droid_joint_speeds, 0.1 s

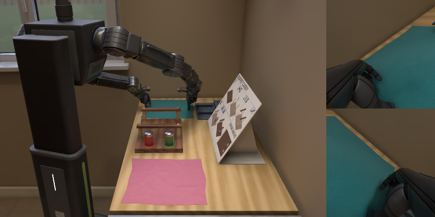R joints 58 36 -92 34 125 -26 -43, 629 -355 13, -2 6 -100, 96 29 -1, 33, tips 13 8 105, 12 71 105, 5 37 62, -8 34 56, -18 33 50. L joints 45 -9 -76 47 8 -50 87, 562 -129 13, 3 -27 -96, -99 -13 1, 33, tips 13 -8 105, 13 -71 105, 6 -37 62, -8 -34 55, -18 -33 50. Torso joints 827. Base. Camera -1010 -790 700, 87 32 -38, 33 -94 -2

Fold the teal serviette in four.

[-0.01, -0.02, 0.02, -0.04, 0.01, -0.02, -0.03, 0.59, 0.000, 0.000, 0.000, 0.000, 0.000, 0.000, 0.000, 0.000, 0.000, 0.000, 0.000, 0.000, 0.000, 0.000, 0.000, 0.01, -0.01, -0.02, -0.03, 0.02, 0.01, 0.00, 0.60, 0.000, 0.000, 0.000, 0.000, 0.000, 0.000, 0.000, 0.000, 0.000, 0.000, 0.000, 0.000, 0.000, 0.000, 0.000, 0.000, 0.000, 0.000, 0.00]
